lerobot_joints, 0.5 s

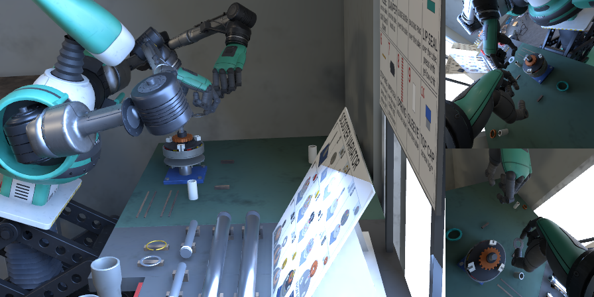R joints 122 16 -75 122 72 -101 89, 412 78 163, 1 0 -100, 97 22 1, 14, tips 17 27 107, 17 66 108, 7 45 63, -10 43 56, -22 42 51. L joints 122 65 -80 101 133 -95 -65, 469 216 174, 1 1 -100, 34 94 1, 15, tips 17 -25 106, 17 -68 107, 6 -43 74, -10 -40 66, -22 -39 59. Torso joints 94. Base. Camera 623 -1530 626, -9 94 -32, 99 7 -7
{"right_j1.pos": 122.3, "right_j2.pos": 16.1, "right_j3.pos": -75.0, "right_j4.pos": 121.7, "right_j5.pos": 71.6, "right_j6.pos": -100.8, "right_j7.pos": 89.1, "right_grip.pos": 14, "right_thumb_x.pos": 16.8, "right_thumb_y.pos": 26.6, "right_thumb_z.pos": 106.9, "right_index_x.pos": 17.4, "right_index_y.pos": 65.8, "right_index_z.pos": 107.8, "right_middle_x.pos": 6.6, "right_middle_y.pos": 44.8, "right_middle_z.pos": 62.5, "right_ring_x.pos": -10.1, "right_ring_y.pos": 43.2, "right_ring_z.pos": 55.6, "right_little_x.pos": -22.0, "right_little_y.pos": 42.0, "right_little_z.pos": 50.5, "left_j1.pos": 121.5, "left_j2.pos": 65.0, "left_j3.pos": -80.5, "left_j4.pos": 100.6, "left_j5.pos": 133.4, "left_j6.pos": -94.7, "left_j7.pos": -65.2, "left_grip.pos": 16, "left_thumb_x.pos": 17.1, "left_thumb_y.pos": -25.5, "left_thumb_z.pos": 106.2, "left_index_x.pos": 17.5, "left_index_y.pos": -68.2, "left_index_z.pos": 107.4, "left_middle_x.pos": 6.5, "left_middle_y.pos": -43.3, "left_middle_z.pos": 74.2, "left_ring_x.pos": -9.7, "left_ring_y.pos": -40.1, "left_ring_z.pos": 65.8, "left_little_x.pos": -21.6, "left_little_y.pos": -38.9, "left_little_z.pos": 59.4, "t1.pos": 93.6, "forward.pos": 0.0, "left.pos": 0.0, "turn_left.pos": 0.0}

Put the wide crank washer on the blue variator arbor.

{"right_j1.pos": 126.1, "right_j2.pos": 4.0, "right_j3.pos": -76.5, "right_j4.pos": 120.0, "right_j5.pos": 76.5, "right_j6.pos": -110.8, "right_j7.pos": 110.9, "right_grip.pos": 0, "right_thumb_x.pos": 16.9, "right_thumb_y.pos": 31.6, "right_thumb_z.pos": 104.7, "right_index_x.pos": 18.5, "right_index_y.pos": 59.7, "right_index_z.pos": 105.4, "right_middle_x.pos": 6.6, "right_middle_y.pos": 44.8, "right_middle_z.pos": 62.4, "right_ring_x.pos": -10.2, "right_ring_y.pos": 43.4, "right_ring_z.pos": 55.5, "right_little_x.pos": -21.6, "right_little_y.pos": 42.0, "right_little_z.pos": 50.4, "left_j1.pos": 121.6, "left_j2.pos": 65.0, "left_j3.pos": -80.4, "left_j4.pos": 100.7, "left_j5.pos": 133.4, "left_j6.pos": -94.7, "left_j7.pos": -65.2, "left_grip.pos": 16, "left_thumb_x.pos": 16.5, "left_thumb_y.pos": -25.3, "left_thumb_z.pos": 106.6, "left_index_x.pos": 17.4, "left_index_y.pos": -68.3, "left_index_z.pos": 107.3, "left_middle_x.pos": 6.5, "left_middle_y.pos": -43.3, "left_middle_z.pos": 74.3, "left_ring_x.pos": -9.8, "left_ring_y.pos": -40.7, "left_ring_z.pos": 65.9, "left_little_x.pos": -21.4, "left_little_y.pos": -38.9, "left_little_z.pos": 59.5, "t1.pos": 93.2, "forward.pos": 0.0, "left.pos": 0.0, "turn_left.pos": 0.0}
